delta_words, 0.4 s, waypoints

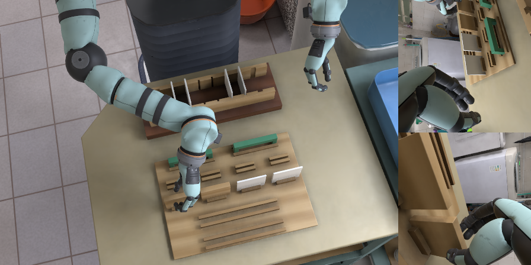R -108 1155 326, -50 86 -11, 22 0 -97, 25, tips 12 21 104, 18 58 105, 3 58 105. L 244 1066 578, 42 85 -32, 60 0 80, 12, tips 13 -27 105, 17 -51 105, 4 -52 105. Base. Camera 1232, -5 92 39, 100 5 0

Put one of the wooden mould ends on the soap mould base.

R down 8 near 1 close 2t501505501i500496500m500496500 L right 0 open 1t500500500i500500500m500500500 B500500500
